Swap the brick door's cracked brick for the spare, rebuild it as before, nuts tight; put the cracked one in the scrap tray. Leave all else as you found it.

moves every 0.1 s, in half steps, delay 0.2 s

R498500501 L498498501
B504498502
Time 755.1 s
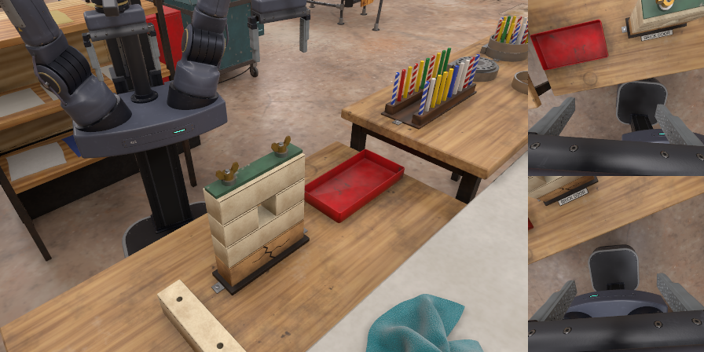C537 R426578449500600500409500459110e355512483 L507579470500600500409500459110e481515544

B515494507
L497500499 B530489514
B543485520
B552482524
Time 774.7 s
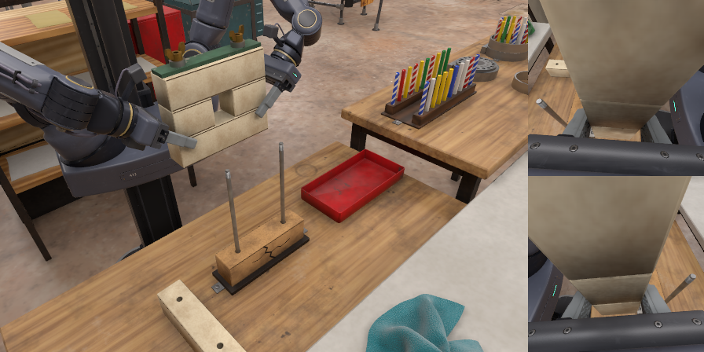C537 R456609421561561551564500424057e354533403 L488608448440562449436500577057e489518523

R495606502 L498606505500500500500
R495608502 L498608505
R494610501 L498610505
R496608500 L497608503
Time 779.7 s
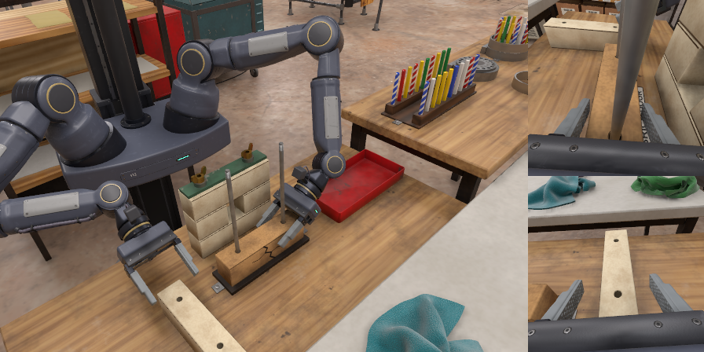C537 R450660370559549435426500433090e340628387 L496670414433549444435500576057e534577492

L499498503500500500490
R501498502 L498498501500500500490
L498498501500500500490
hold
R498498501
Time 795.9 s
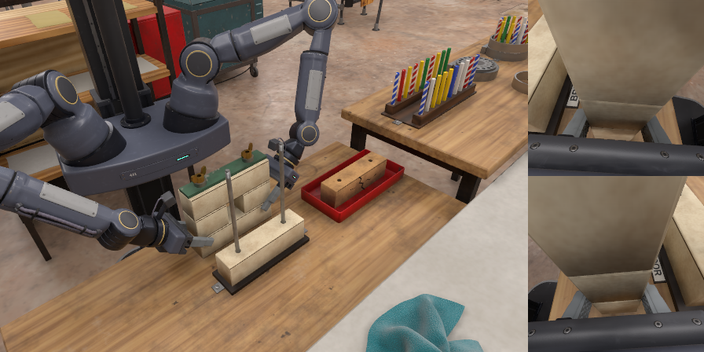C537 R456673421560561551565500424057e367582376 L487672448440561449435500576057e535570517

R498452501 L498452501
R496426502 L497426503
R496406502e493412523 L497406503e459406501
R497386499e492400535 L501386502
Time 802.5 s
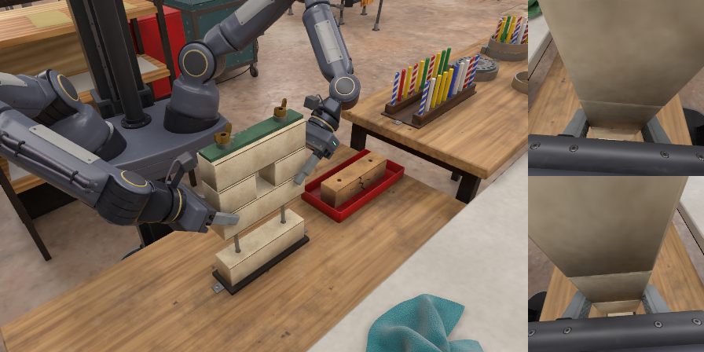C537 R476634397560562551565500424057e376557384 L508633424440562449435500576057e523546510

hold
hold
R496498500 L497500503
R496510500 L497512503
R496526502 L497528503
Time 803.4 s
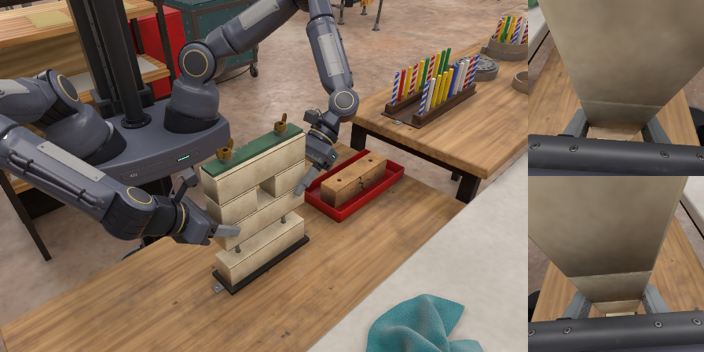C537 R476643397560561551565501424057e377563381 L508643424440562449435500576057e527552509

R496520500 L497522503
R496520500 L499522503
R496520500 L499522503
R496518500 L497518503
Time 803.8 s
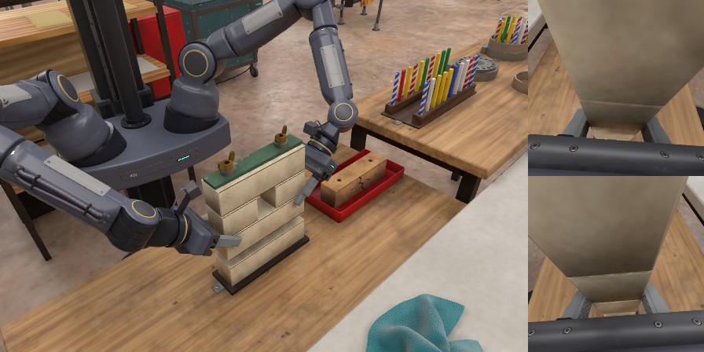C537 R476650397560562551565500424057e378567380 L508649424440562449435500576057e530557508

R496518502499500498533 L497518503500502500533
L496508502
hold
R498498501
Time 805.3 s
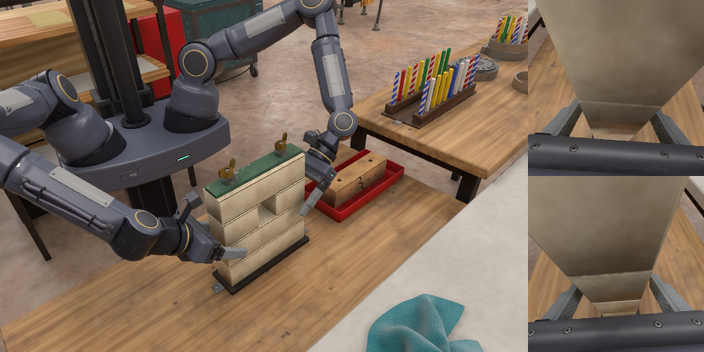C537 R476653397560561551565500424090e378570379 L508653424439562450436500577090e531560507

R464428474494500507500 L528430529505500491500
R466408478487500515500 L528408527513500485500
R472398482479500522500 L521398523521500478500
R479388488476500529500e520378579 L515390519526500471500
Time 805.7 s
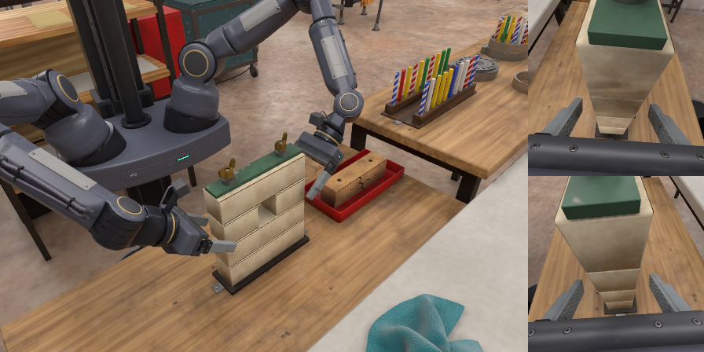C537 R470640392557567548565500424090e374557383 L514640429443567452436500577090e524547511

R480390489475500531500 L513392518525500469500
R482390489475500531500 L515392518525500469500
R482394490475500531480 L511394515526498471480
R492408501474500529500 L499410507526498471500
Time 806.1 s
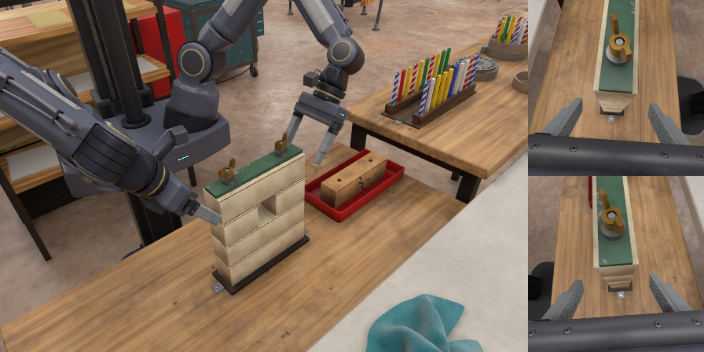C537 R466618389541585534564500424090e377535400 L517617433460585466435501576090e506528512

R504426514474500529500 L486428498526500471500
R519446531473498532500 L467446484528500470500
R530466541475500531500 L454464475526500471500
R538478551476500529500 L445476470524500471500
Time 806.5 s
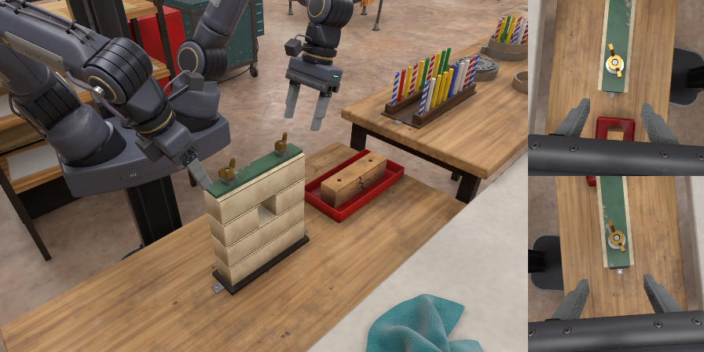C537 R466602391521596517564500423070e384526411 L515602433480596483435500576070e496521511

R537484547478500525500 L447486471522500475500
R528490538482498519500 L457490478516500482500
R515494524490500511500 L472494486510500489500
R506498513495500504500 L486496493504500494500
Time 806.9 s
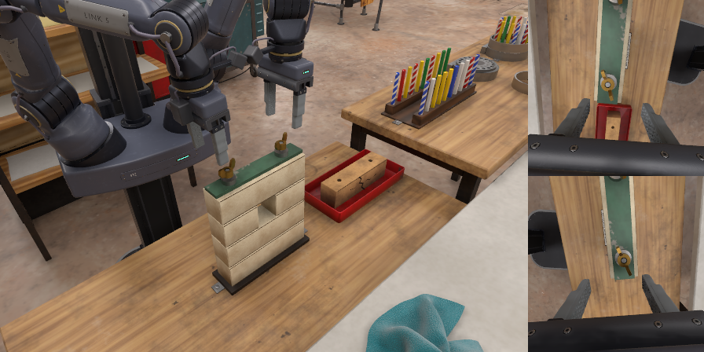C537 R474598400503600502565500424070e397526419 L505598427498600498435500576070e494520504

hold
hold
R496498502500500500500
R498498501
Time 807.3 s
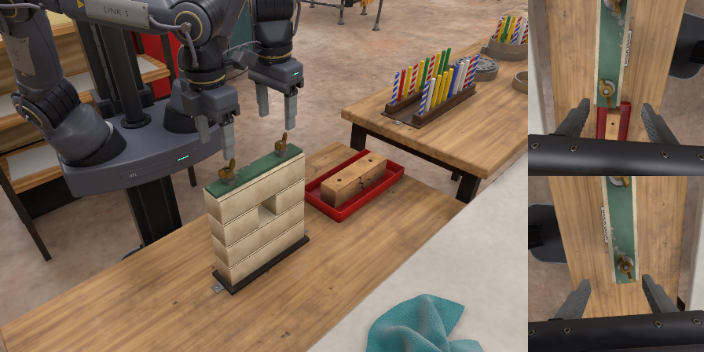C537 R475598402500600500564500424070e399526420 L504598426501600500435501576070e494520502

R502506504 L499506503
R506516508 L500518504501500502500
R510534513 L503536507
R514546516 L503546507501502502500
R509550511501500502500 L501548506
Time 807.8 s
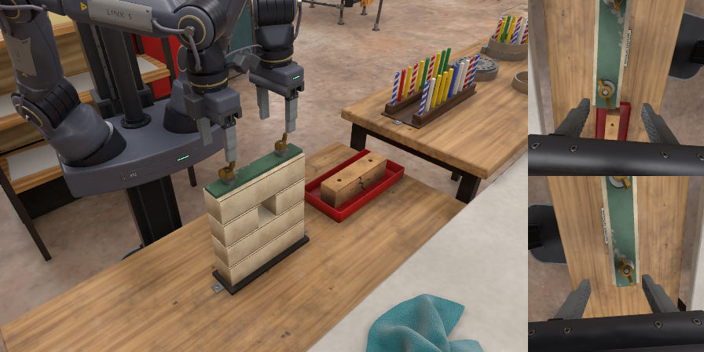C537 R476601403500600500565500424070e401527420 L504602427500600500435500576070e495521501

R499542503 L496540500
R483524488 L483522488
R468506477 L468506477
R454498481 L453498479
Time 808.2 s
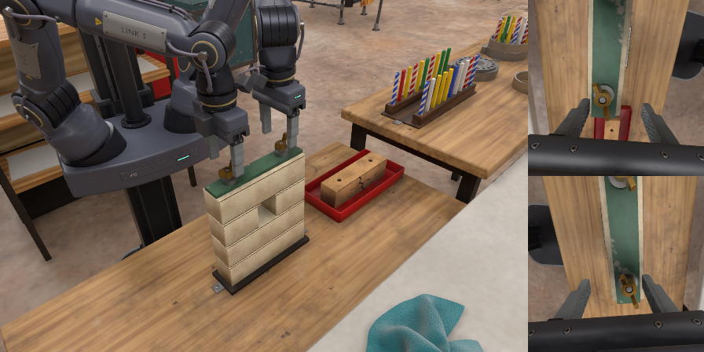C537 R477610403499600500565501424070e403529418 L504610426499600500436499577070e496522499

R447498495 L448498493
R452498520 L451498518
R462498542 L461498540
R489498558 L486496557500500500500
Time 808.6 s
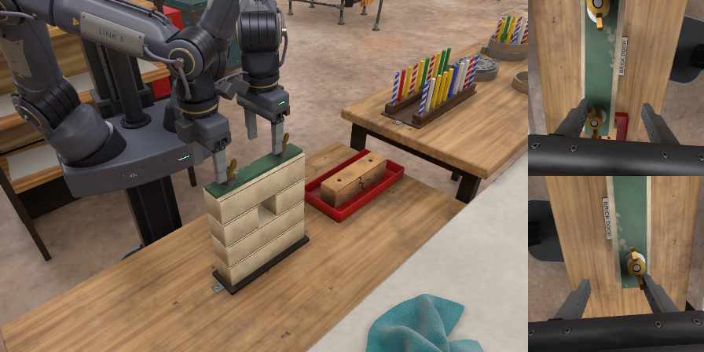C537 R468610402500600500565500424070e395525418 L494610425500600500436500576070e495521497

R519496562 L517498562
R548498548 L546498549
R562498525 L562498525
R559500491 L560500492
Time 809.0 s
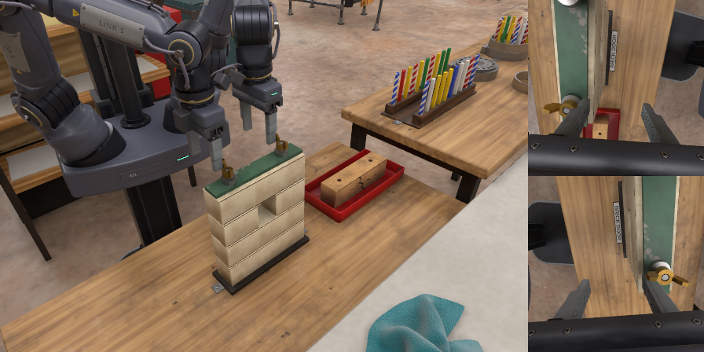C537 R470610413499600500564500423070e397524422 L496610435500600500436500577070e492519506

R543500463 L545500464
R513500441 L515500445
R483500438 L485498439
R453498449 L453498449
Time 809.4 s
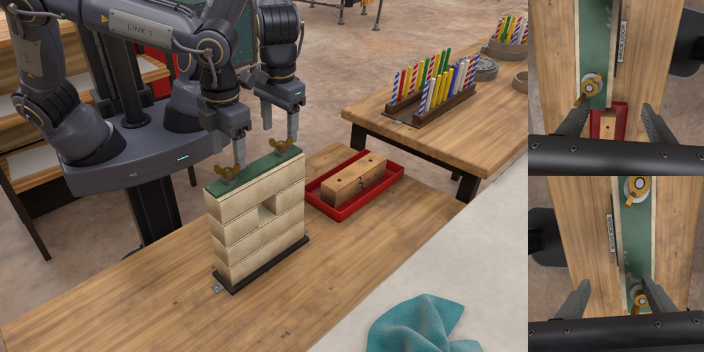C537 R479610407499600501565501424069e405529420 L506610430499600501436499577070e496521501

R434498471499500498500 L435498468
R433498502 L432498500
R447498533 L444496532
R478498558 L475498557
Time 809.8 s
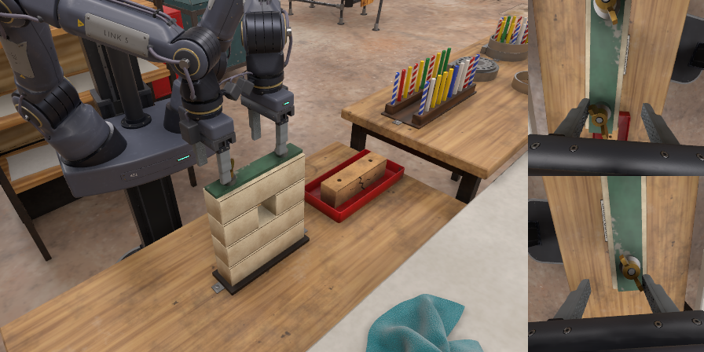C537 R469610401500600501565500424070e396526418 L495610423500600501435499576070e495522496

R506498567 L505498564
R539498557 L536498556
R558498535 L556498536
R563498504 L565500508
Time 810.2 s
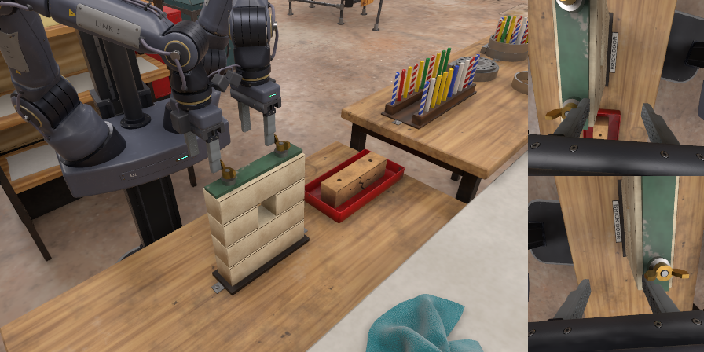C537 R469610412500600500564500423070e396524421 L495610434500600500436500577070e492519506

R552500474 L555500477
R527500448 L528500450
R496500438 L499498439
R464498444 L465498443
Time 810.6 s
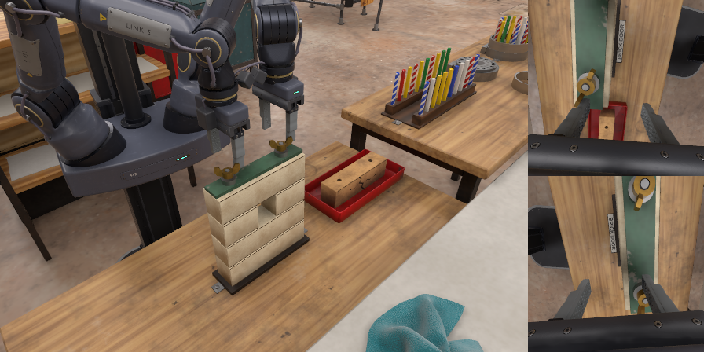C537 R479610409500600501565501424069e405529420 L505610431499600501436499577070e495521502

R440498459 L442498458
R431498488 L430498490
R438498519 L437496520
R465498549 L462496548
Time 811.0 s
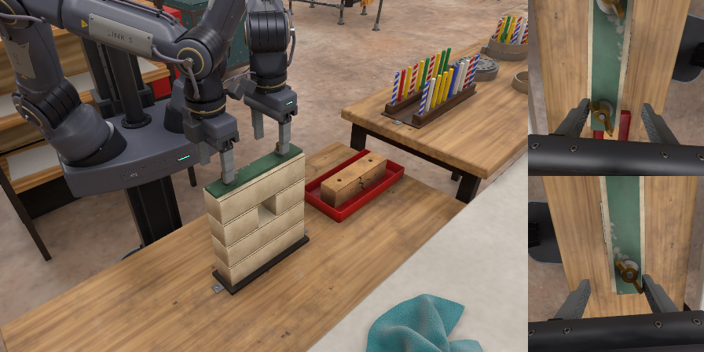C537 R470610400500600501565500424070e397527417 L497610423500600501435499576070e495522496

R494498564 L490498561
R528498562 L525500561
R550498548 L550500548
R563498518 L564500519
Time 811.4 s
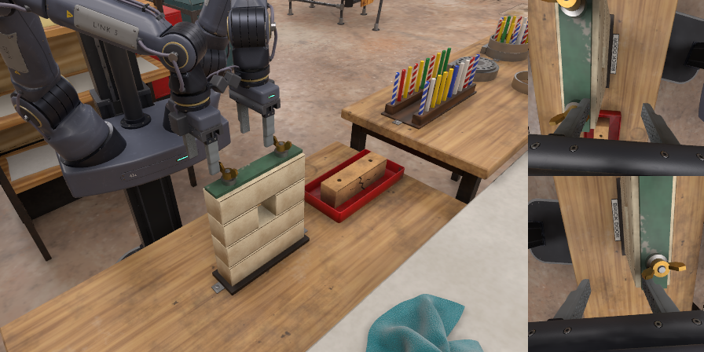C537 R468610411500600500564500423070e395524421 L494610433500600500436500577070e492519505

R560498488 L559498491
R536500458 L536498459
R509500441 L513498441
R475500439 L479498439
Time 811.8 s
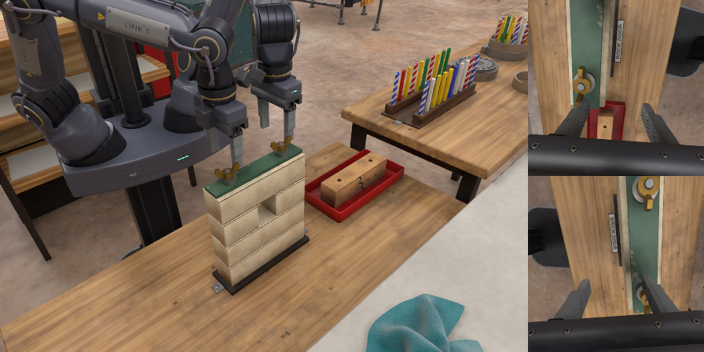C537 R479610410500600501565501424069e404529420 L505610433499600500436499577070e494520504

R451498450 L450498448
R434498475 L432498476
R434498506 L433498506
R452498539 L452498539
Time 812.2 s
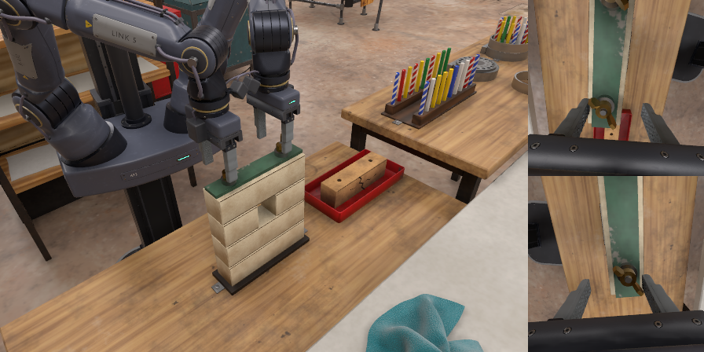C537 R472610400500600501565500424070e398527417 L498610423500600501435499576070e495522496

R481498559 L477498556
R514498564 L511498563
R543498555 L540498554
R560498530 L560500530
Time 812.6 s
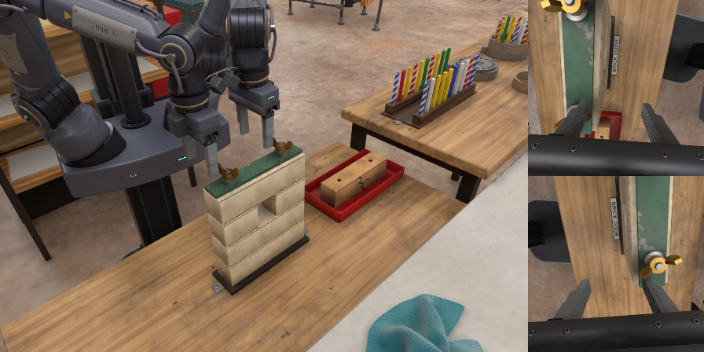C537 R467610410500600500564500424070e394524420 L493610432500600500436500577070e491519504

R563500504 L563500504
R545500469 L549500471
R521500449 L523498450
R490498445 L490498445
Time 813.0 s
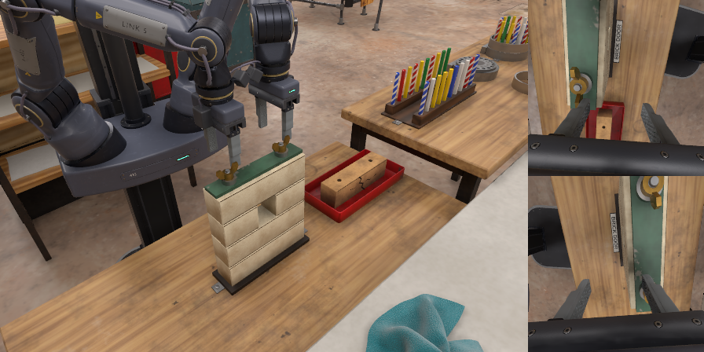C537 R478610411499600500565501424069e404528420 L505610434499600500436499577070e494520504

R471498451 L472498453
R479498472 L480498474
R498498490500500500480 L499498492499500498480
R507500501500492500500 L507498501500494500500
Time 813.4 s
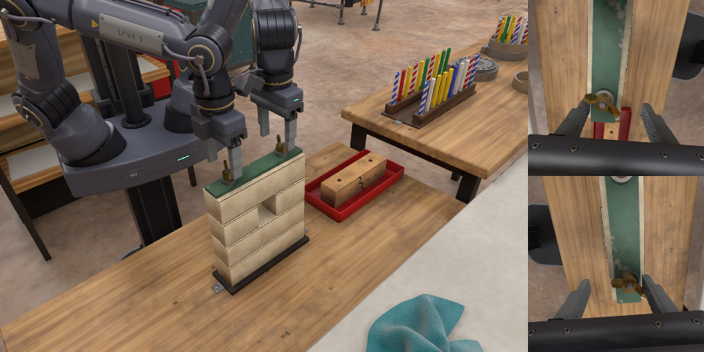C537 R476610402500600501565500424070e402529417 L502610425500600501435499576070e495522497

R504500500500484500500 L505500502500488500500
R502502495500476500500 L501502497500480500500
R505504491500468500500 L501504493500474500500
R505506491499466498500 L503504492500470500500
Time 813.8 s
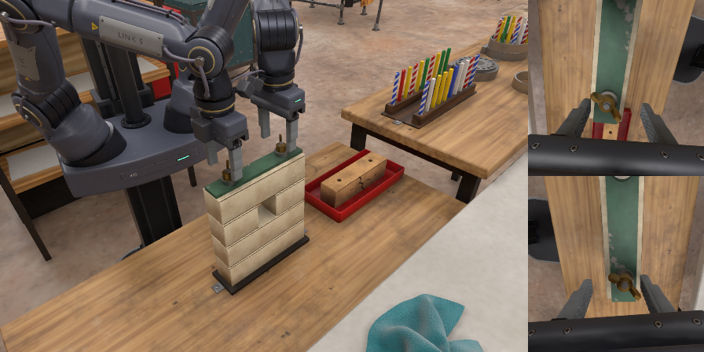C537 R477611402500600501572501431050e403530416 L504610425500600501430499571053e496522496

R503504492499468498500 L503504492500470500500
R502502495500478500500 L502502495499472498500
R501500497500486500460 L502500495499476498500
R500500500500494500460 L500500496500484500500
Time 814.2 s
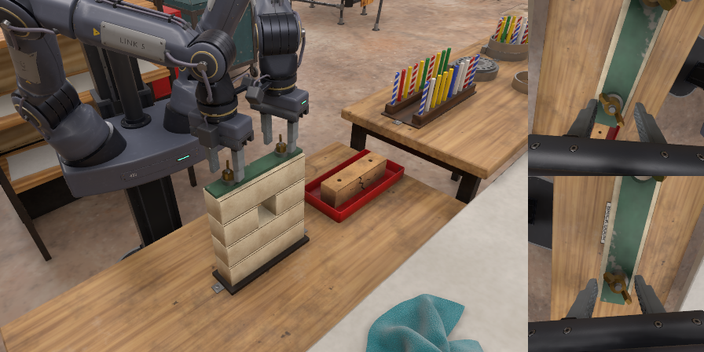C537 R479612400500600501585500448050e404532414 L505612423500600501416499555050e495522494

R498498501500498500460 L499500498500490500500
R498500501500500500460
R496498502500500500469
hold
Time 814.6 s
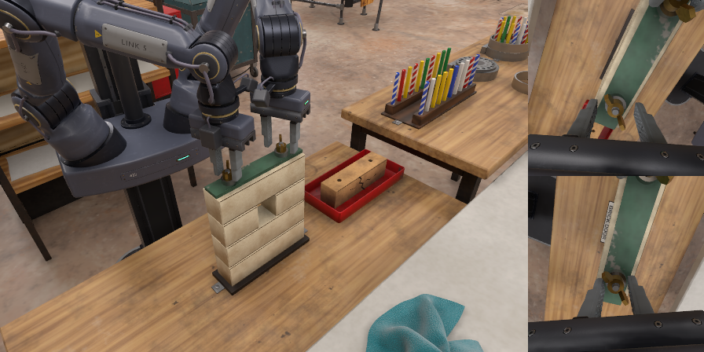C537 R479612399500600501587501450021e404533414 L505612422500600500412500547050e495523494

L498498501500500500460
L498498501500500500460
L498498501500500500460
hold
L496500502500500500466
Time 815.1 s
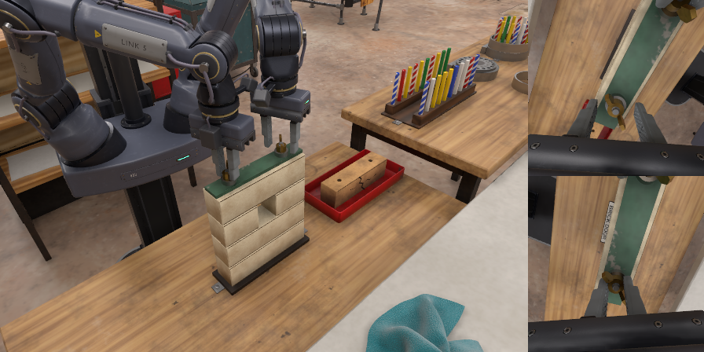C537 R479612399500600501587501450020e404533414 L505612422500600500412500547042e495523494

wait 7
R496500502
hold
hold
R496500502500520500500 L496500502500520500500
R496500502500544500500 L496500502500544500500
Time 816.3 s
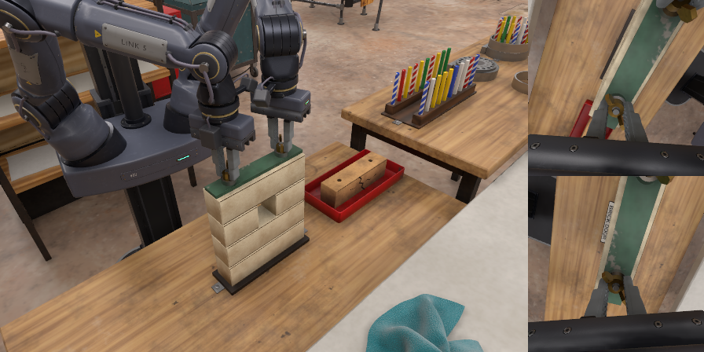C537 R479612399500600501587501450020e404533414 L505612422500600500412500547020e495523494

R496500502500566500500 L496500502500566500500
R496500502498582501500 L496500502500582500500
R496500502498592501500 L496500502500592500500
R496500502500590500500 L496500502500592500500
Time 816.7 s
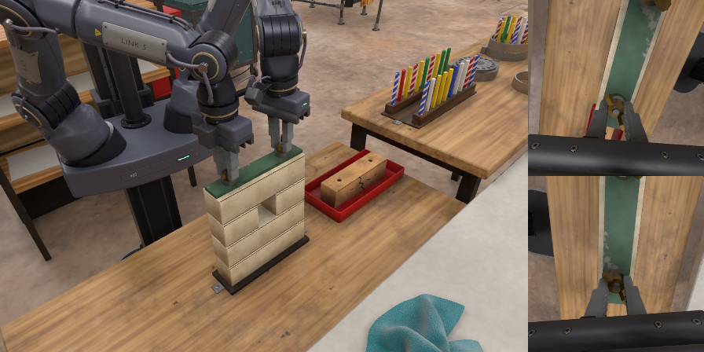C537 R479612399500600501565501424020e405531416 L505612422500600501433500574020e497524494

R496500502500584500500 L496498502500584500500e521512504
R496500502500574500500 L496498502501574502500
R496500502500560500500 L496498502501560502500
R496500502500546500525 L496498502500544500525
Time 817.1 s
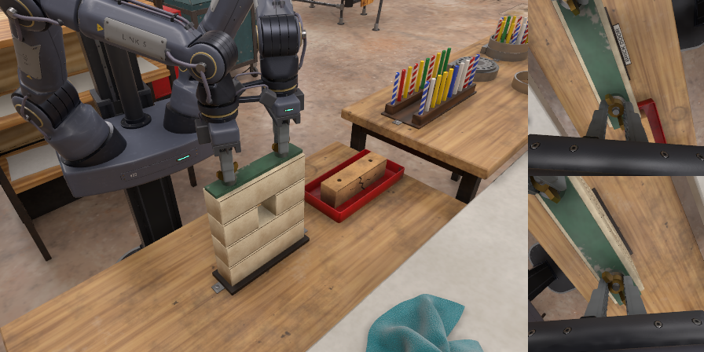C537 R479612399500600500511500401021e406529420 L505612422500600500486500599021e501525495

R496500502500528500500 L496498502500528500500
hold
hold
hold
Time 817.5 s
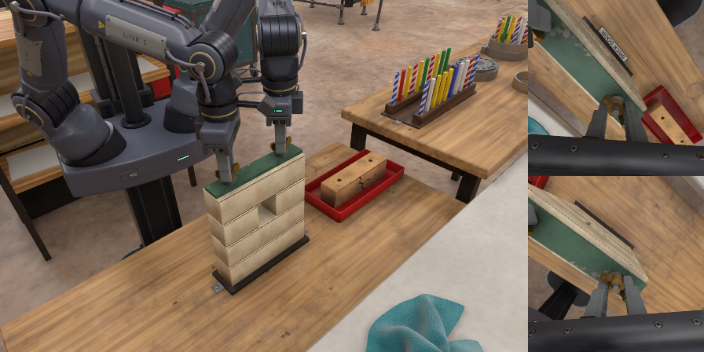C537 R479612399500600500486500401021e407529422 L505612422500600501512499599033e501526495

hold
hold
hold
L498500501
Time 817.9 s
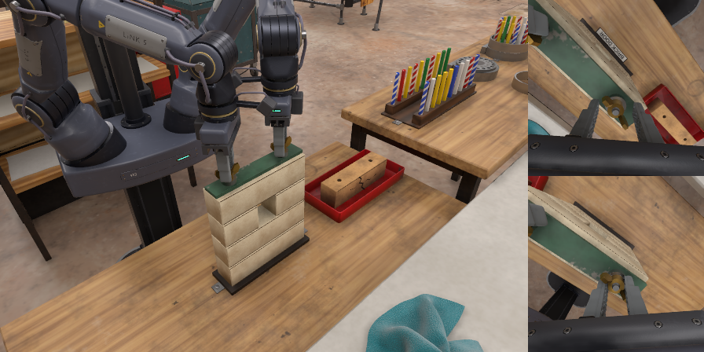C537 R479612400500600500485500401036e407529422 L505612422500600501513499599046e501526495

hold
R498498501
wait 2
R498488501 L498488501
R498474501 L498474501
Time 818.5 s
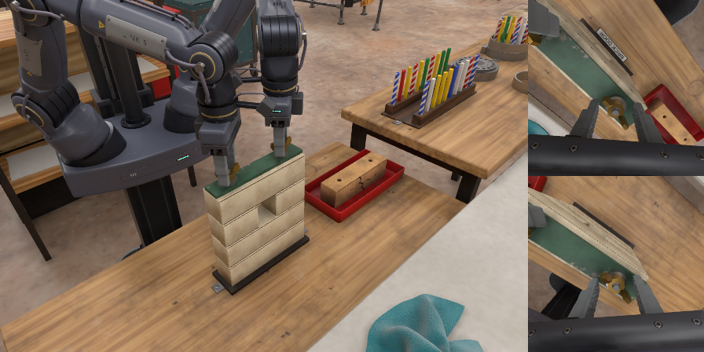C537 R479612400500600500484500401046e407529422 L505612422500600501513499599046e502526495

R495452502500500500500 L497452503
R488438503500500500524 L496436511500500500524
R468430506 L496428530
R445430510 L495430553
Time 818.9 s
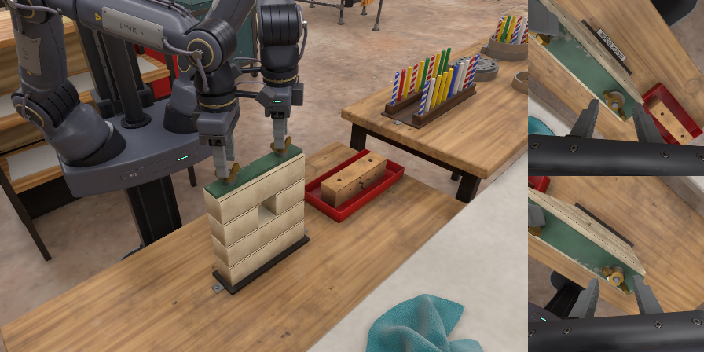C537 R478604400500600500484500401046e405527423 L505604423500600501513499599046e500524498

R436438514 L494440564
R439450515 L495450562
R454466510 L496464546500500500500
R469478505 L497476528
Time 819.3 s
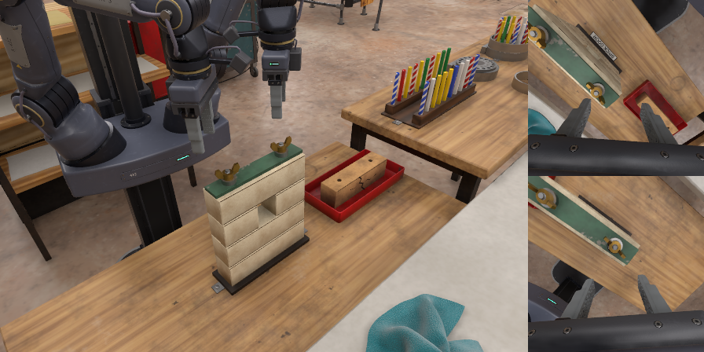C537 R467591402501600500484500401070e393520426 L505591434500600500514500599070e493519510

R486490502 L497490512
L498496505
hold
hold
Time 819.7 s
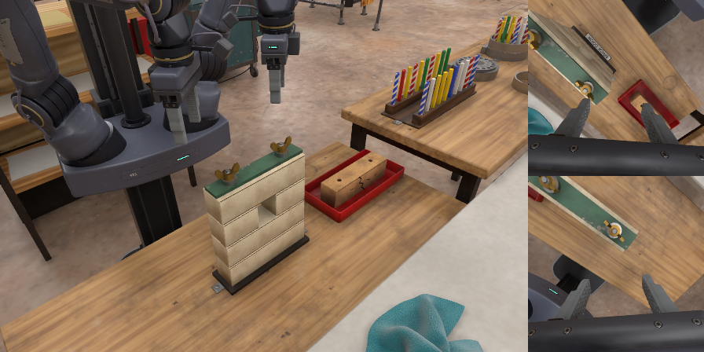C537 R463588403500600500484500401070e389519427 L505588438500600500514500599070e490518514

hold
hold
hold
hold
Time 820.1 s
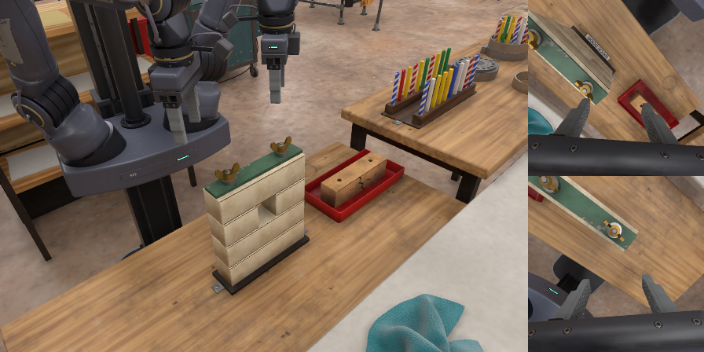C537 R463588403500600500484500401070e389519427 L505588438500600500513500599070e490518514

hold
hold
hold
hold
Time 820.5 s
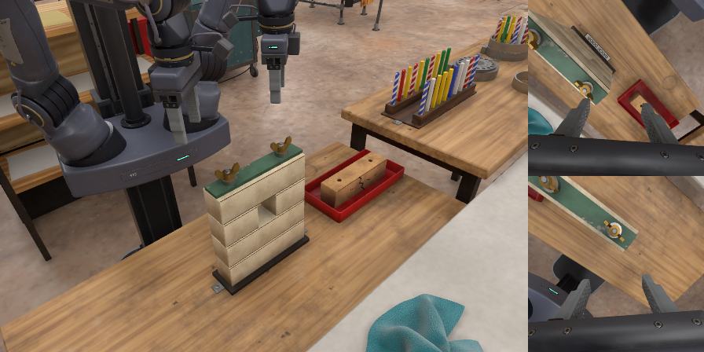C537 R463588403500600500484500401070e389519427 L505588438500600501513500599070e490518514

done
